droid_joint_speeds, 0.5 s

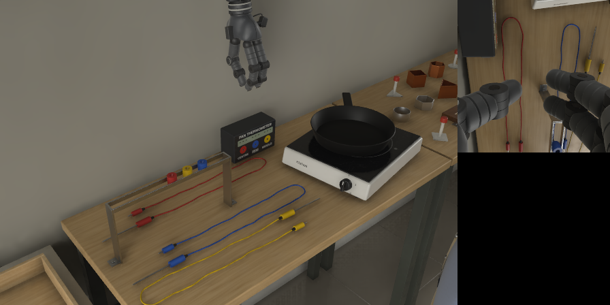R joints 130 30 -130 92 -76 42 -18, 788 -247 1160, -16 5 -99, -93 32 17, 23, tips 0 -24 177, 15 22 178, -15 22 178. Torso joints 688. Base. Camera 127 800 1727, 48 -69 -54, -83 -56 -1

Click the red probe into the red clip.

[-0.02, -0.35, 0.08, -0.23, 0.07, 0.07, 0.15, 0.85, 0.000, 0.000, 0.000, 0.000, 0.000, 0.000, 0.000, 0.000, 0.000, 0.001, 0.000, 0.000, 0.000]
